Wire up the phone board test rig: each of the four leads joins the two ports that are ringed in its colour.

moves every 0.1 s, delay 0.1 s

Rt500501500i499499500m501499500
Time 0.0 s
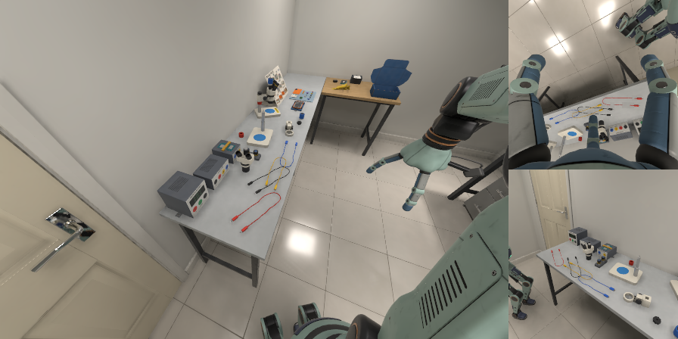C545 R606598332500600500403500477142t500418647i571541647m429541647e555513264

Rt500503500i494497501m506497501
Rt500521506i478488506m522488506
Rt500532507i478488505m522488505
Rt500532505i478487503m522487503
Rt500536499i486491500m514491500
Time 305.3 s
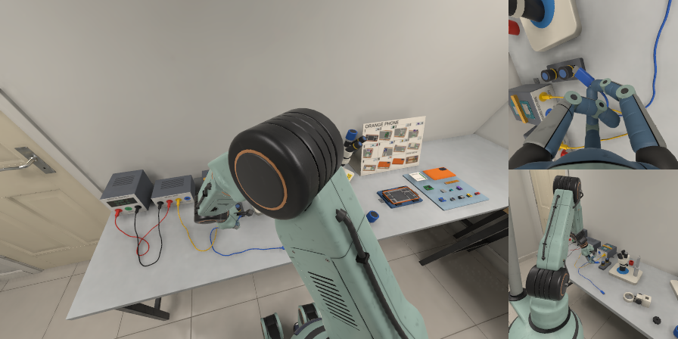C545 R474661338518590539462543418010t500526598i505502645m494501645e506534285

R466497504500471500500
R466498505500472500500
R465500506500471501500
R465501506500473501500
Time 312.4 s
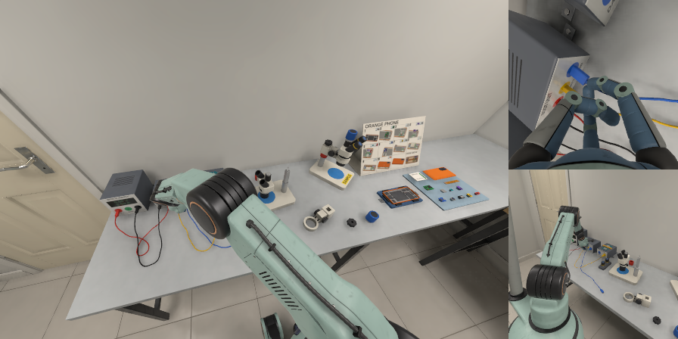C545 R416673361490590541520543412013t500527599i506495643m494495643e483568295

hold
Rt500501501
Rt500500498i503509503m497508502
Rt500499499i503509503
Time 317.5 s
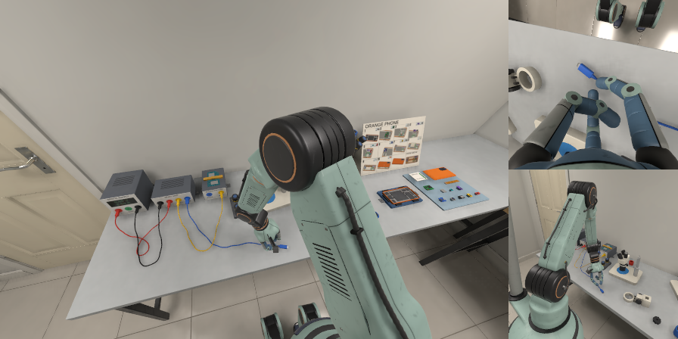C545 R519676321542591495410542511020t500527598i512506646m488507647e515539297

R504502499t500500502
R504502499t500500501
R503503499t500499498
R503503500t500499498
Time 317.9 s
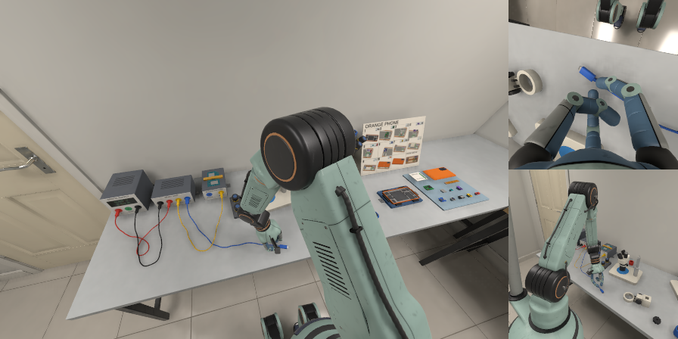C545 R520677320542591494410542511021t500528600i512506646m488507647e516539298

R504503500501500500500
R504503499
R503502499
R502503500t500501500
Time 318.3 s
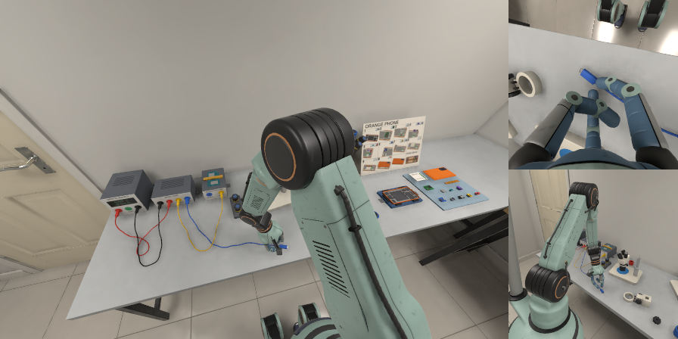C545 R522678320542591495410542512020t500527598i512506646m488507647e516540299

R501504500t500501501
R501504500
R500504500t500501502
R500505500t500500501
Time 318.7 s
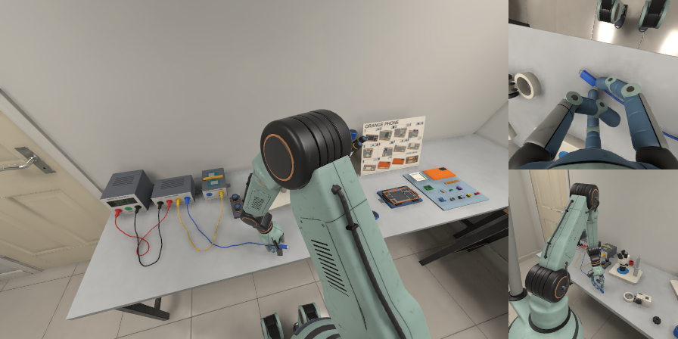C545 R522680320542591495410542512021t500528599i512506646m488507647e516541299

R500505500t500499498
R500504500t500499499
R500503500t500499498
R500502500
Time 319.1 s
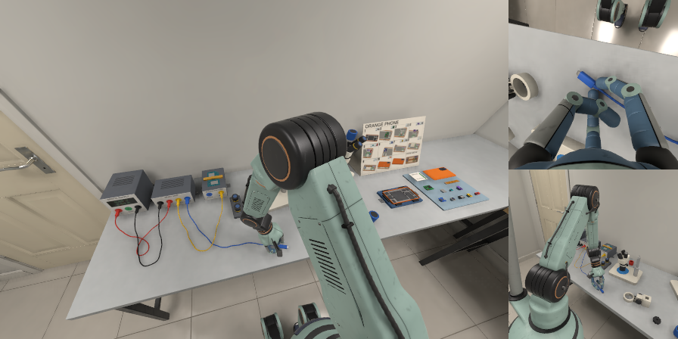C545 R522682320542591495410542512020t500527598i512506646m488507647e515542301

R500500500m500501500
Rt500500501i499501501
Rm500502500
Rt500501502i500501500m500501500
Rt500501502
hold
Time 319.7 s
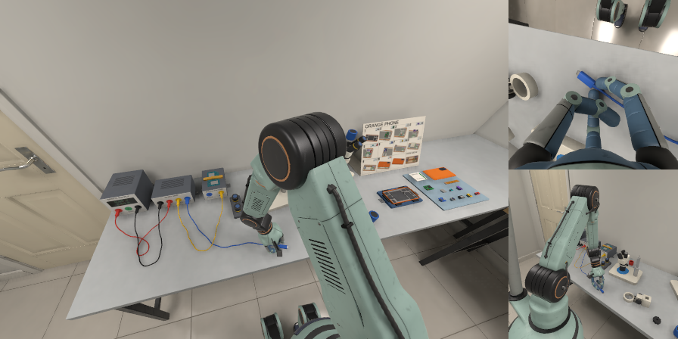C545 R522682320542591495410542512020t500527599i511507647m488507646e515542301

Rt500499498i499500500m500499500
Rt500499499i494497499m505496499
Rt500499499m504497500
Rt500500499i494496498
Rt500500499i493496497m502499500
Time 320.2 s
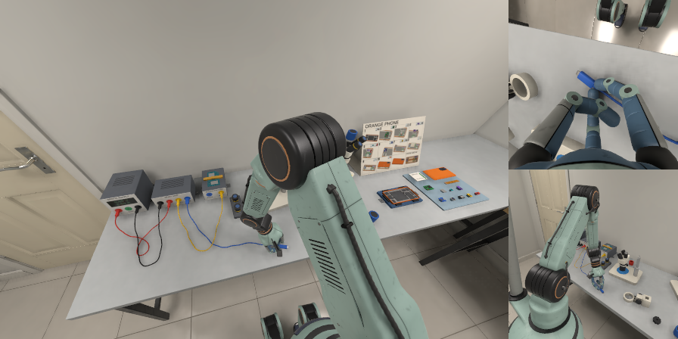C545 R522682320542591495410542512015t500527599i508505646m491505646e515542301

Ri493495496
Rt500501501i492496495
Rt500501502i492496495
Rt500501502i492497495
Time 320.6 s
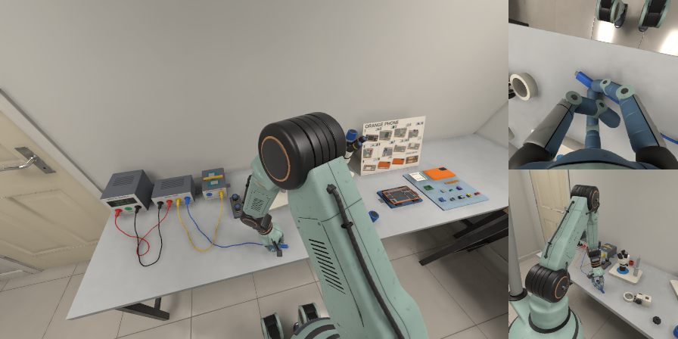C545 R522682320542591495410542512012t500527598i505502645m490504647e515542301

Ri491498495
Rt500499499i491499495
hold
hold
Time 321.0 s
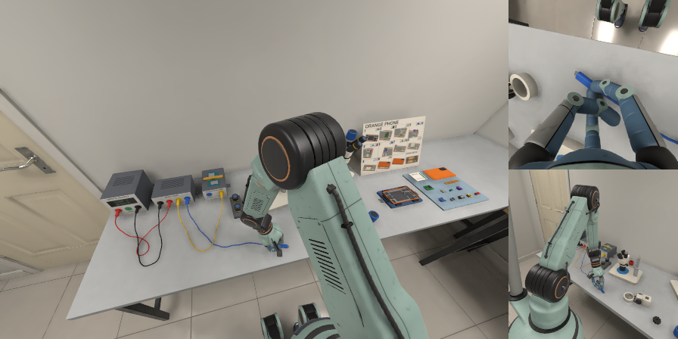C545 R522682320542591495410542512013t500528600i504502644m490503647e515542301

hold
hold
hold
hold
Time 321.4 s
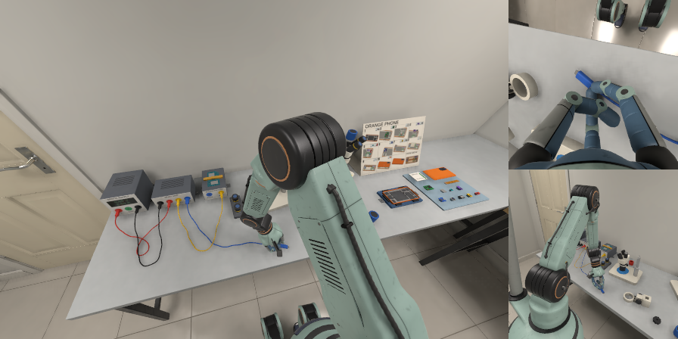C545 R522682320542591495410542512012t500527599i503503644m489503647e515542301

hold
hold
hold
hold
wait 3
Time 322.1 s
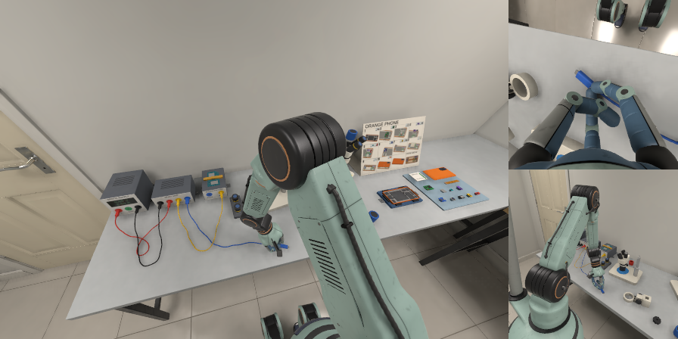C545 R522682320542591495410542512012t500527599i503503644m489503647e515542301

hold
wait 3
R497488500
R491477501500498500500
R481472503500489500500
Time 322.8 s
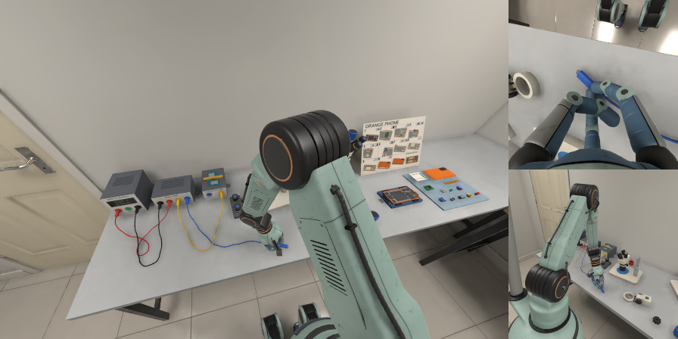C545 R521678320542591495410542511012t500527599i503503644m489503647e515541299

R472473504500479500500
R466478505500474500500
R463483506500474500500
R462487508499473500500
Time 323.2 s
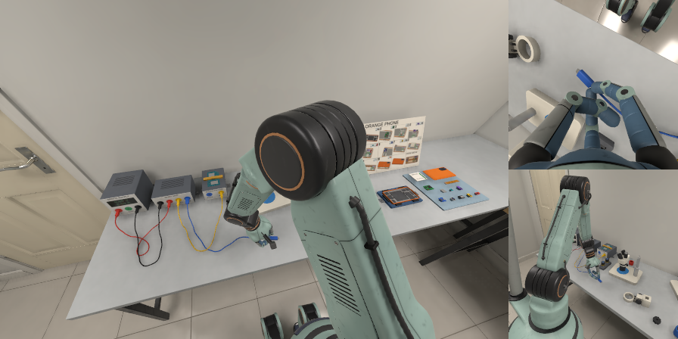C545 R509668322541591508411542483012t500527599i503503644m489503647e514534290

R463491508499473500500
R462494509500473500500
R462495510500474500500
R462496512500474500500
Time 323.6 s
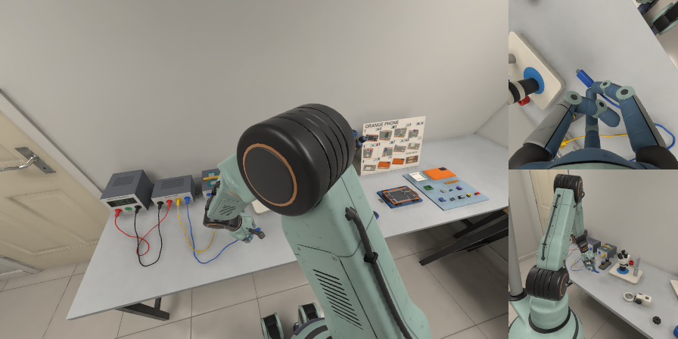C545 R491664326535591524425542449012t500527599i503504644m489503647e509533285

R462498513500473501500
R462500514500473501500
R464501516501473501500
R464502518501472501500
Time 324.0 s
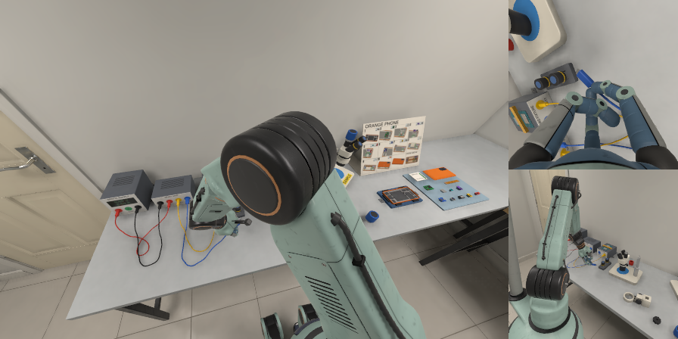C545 R477663332525591534447542426012t500527599i503504644m489503647e504535284

R465503519500473501500
R466504521500473500500
R467506523500473500500
R470508526500473501500
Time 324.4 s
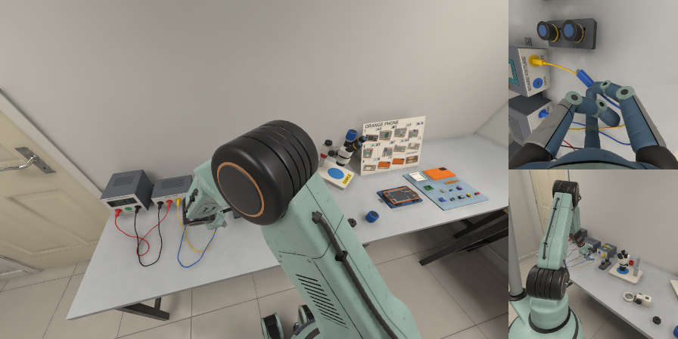C545 R461664340509591541482542411012t500527599i503504644m489503647e501538286

R473509530500474501500
R476511536500479501500
R478513540500486501500
R485509537501493501500
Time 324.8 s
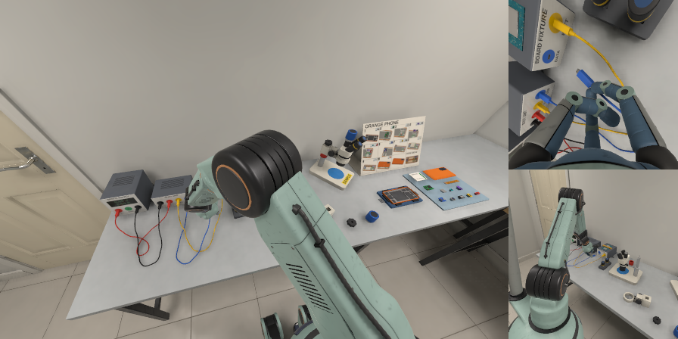C545 R447669355493591541517542411012t500527599i503504644m489502647e498546292

R491504531
R496500518
R499500506500500501500
hold
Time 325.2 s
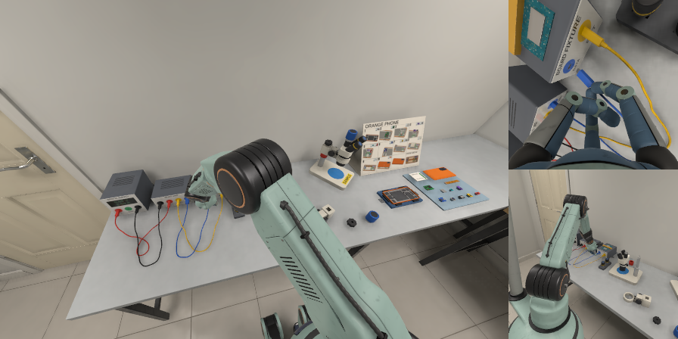C545 R443671365491591541521542412012t500527599i502504644m489502647e497553298

hold
hold
hold
hold
hold
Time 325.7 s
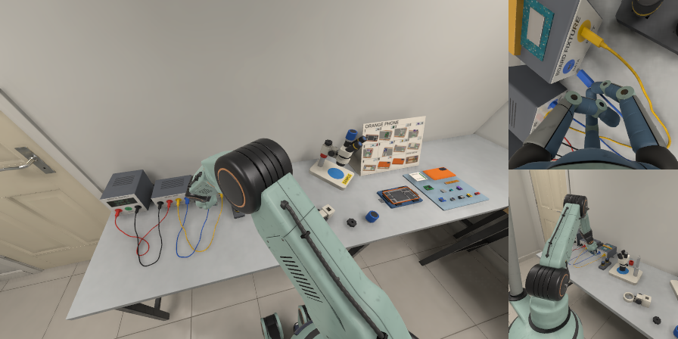C545 R443671365490591541520542412012t500527599i502504644m489502647e497553298

hold
hold
hold
hold
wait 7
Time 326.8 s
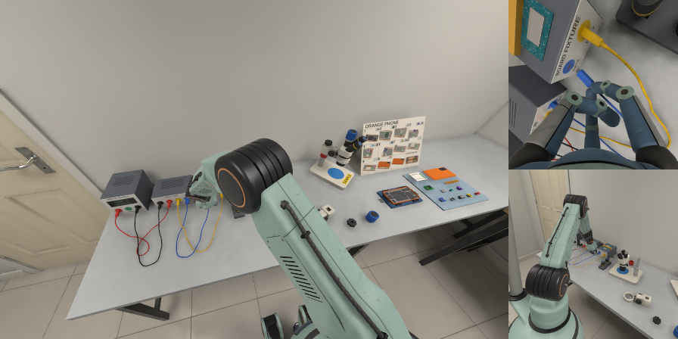C545 R443671365490591541520542412012t500527599i502504644m489502647e497553298

hold
hold
hold
hold
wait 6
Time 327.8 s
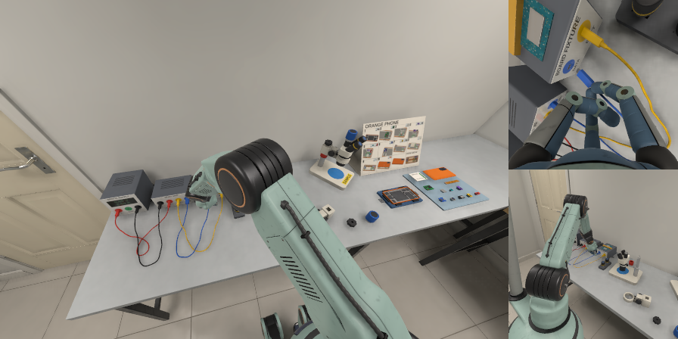C545 R443671365490591541520542412012t500527599i502504644m489502647e497553298

hold
hold
hold
hold
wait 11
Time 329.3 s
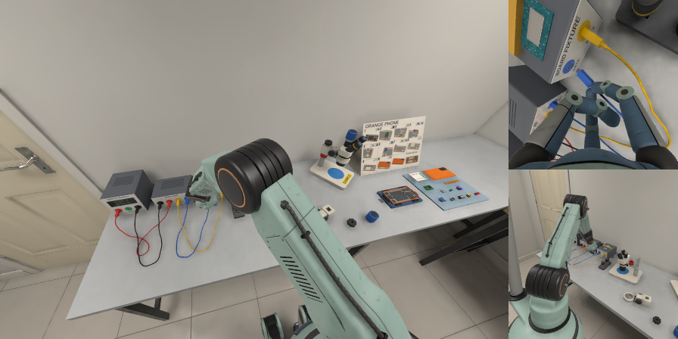C545 R443671365490591541520542412012t500527599i502504644m489502647e497553298

hold
hold
hold
hold
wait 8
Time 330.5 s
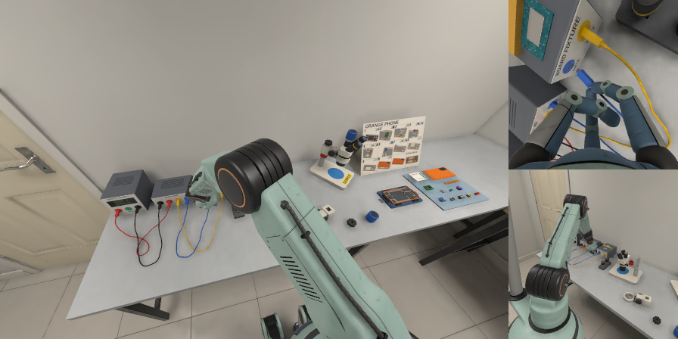C545 R443671365490591541520542412012t500527599i502504644m489502647e497553298

hold
hold
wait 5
R501501503506494500500
R501502504510488501500
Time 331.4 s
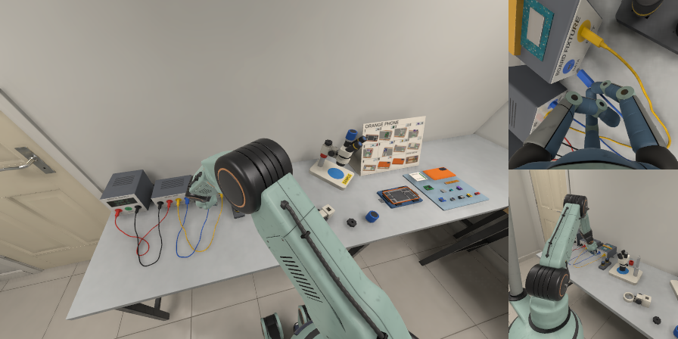C545 R443671365490591541520542412012t500527599i502504644m489502647e497553298

R500501503507491502500
R499500503
R499500503
hold
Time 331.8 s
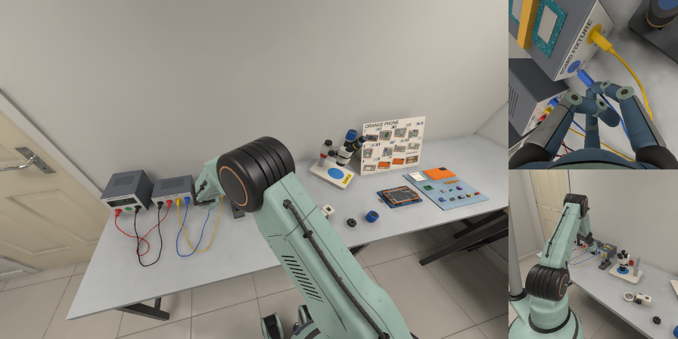C545 R443671367484586548529551419012t500527599i502504644m489502647e498552298

hold
hold
hold
hold
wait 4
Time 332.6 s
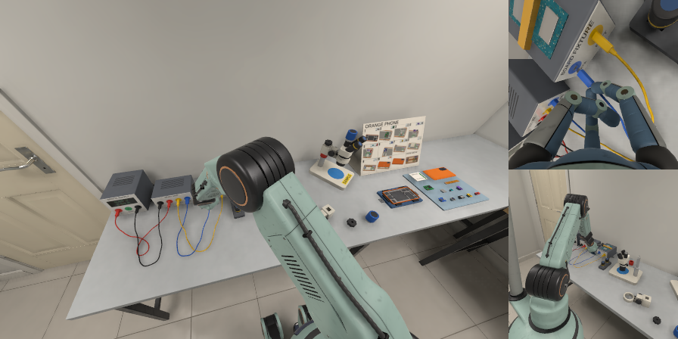C545 R443672367484586548529551419013t500527599i502504644m489502647e498553298

hold
hold
hold
hold
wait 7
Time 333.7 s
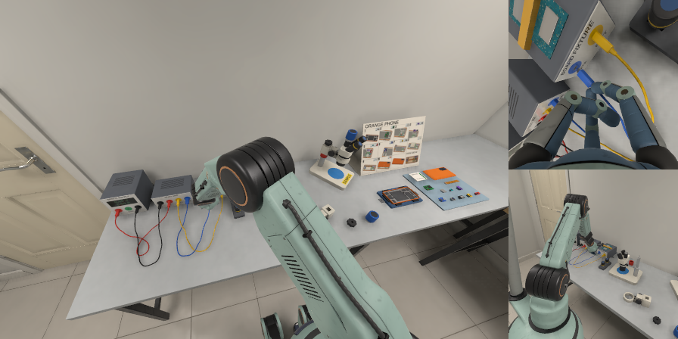C545 R443672367484586548529551419012t500527599i502504644m489502647e498553298

hold
hold
hold
hold
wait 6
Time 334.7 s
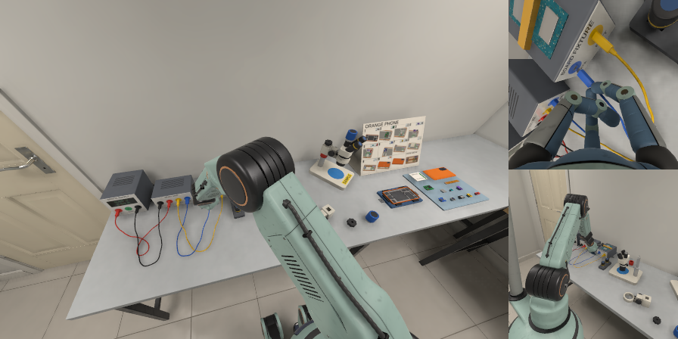C545 R443672367484586548529551419012t500527599i502504644m489502647e498553298

hold
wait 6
R499500501
R498500501
R498500502
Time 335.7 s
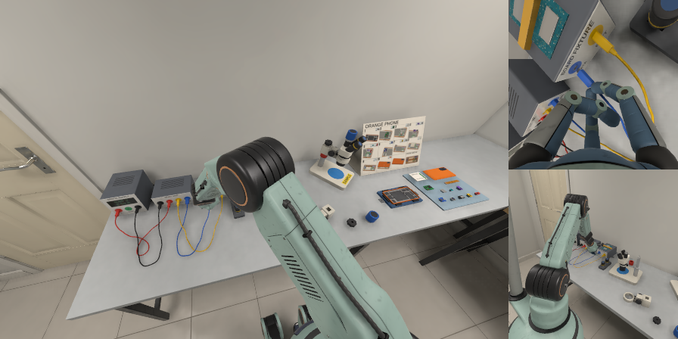C545 R443672367484586548529551419013t500527599i502504644m489502647e498553298

R499500503
R500501504
R499501504
R499500503
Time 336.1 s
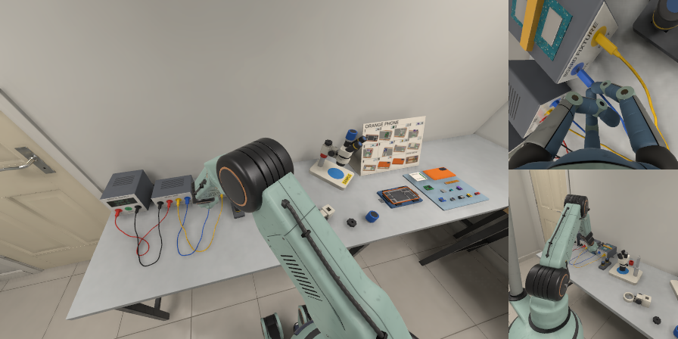C545 R442672369484586548529551419013t500527599i502504644m489503647e498553299

hold
hold
hold
hold
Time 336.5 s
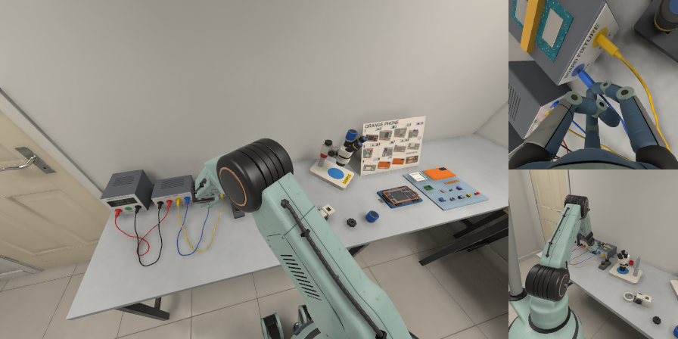C545 R442672369484586548529551419014t500527599i502505644m488503648e498554299

hold
hold
hold
hold
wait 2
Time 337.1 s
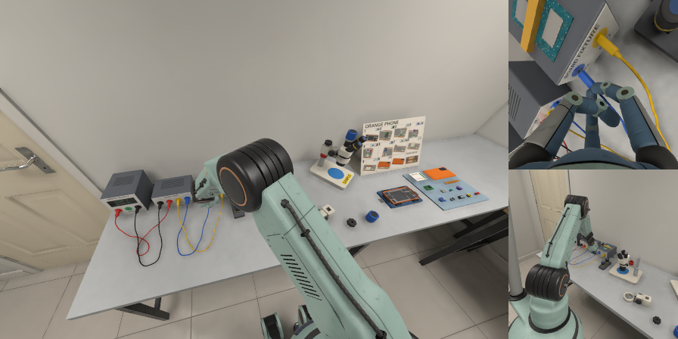C545 R442672369484586548529551419014t500527599i502505644m488504648e498554299

hold
hold
hold
hold
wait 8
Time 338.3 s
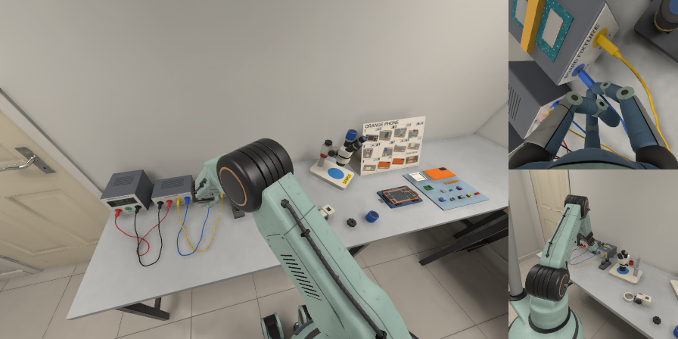C545 R442672369484586548529551419014t500527599i502505644m488504648e498554299

hold
hold
hold
hold
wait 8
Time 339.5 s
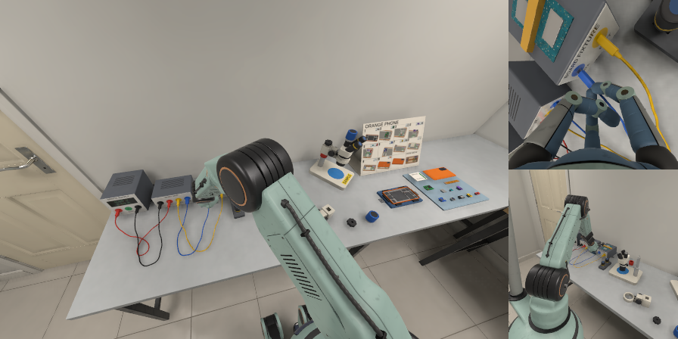C545 R442672369484586548529551419014t500527599i502505644m488504648e498554299

hold
hold
hold
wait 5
R499500502
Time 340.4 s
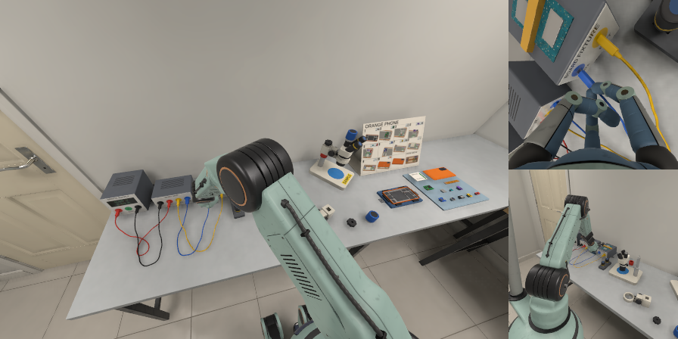C545 R442672369484586548529551419014t500527599i502505644m488504648e498554299

R499499504
hold
hold
hold
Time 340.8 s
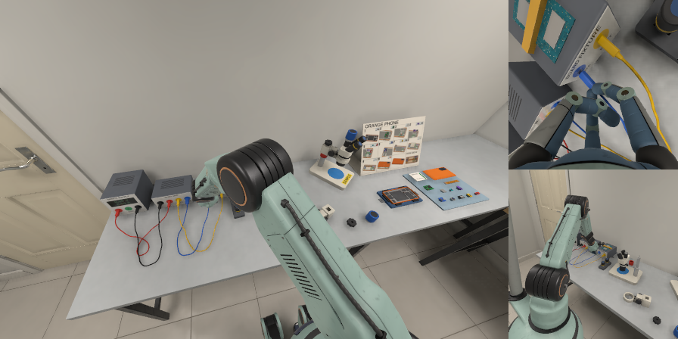C545 R442671370484586548529551419015t500527599i501506644m487505648e498554299

hold
R500500497
R501501493
R501501494
Ri504500502
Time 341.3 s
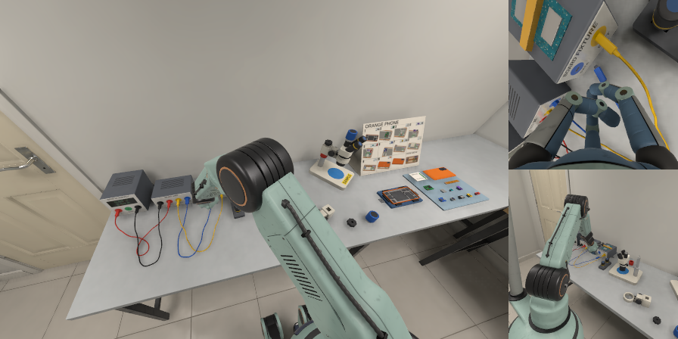C545 R442672368484586548529551419012t500527599i500502642m488504648e498553299

Rt500501500
Rt500501501
Rt500501502
Rt500500501i505503503m497502500
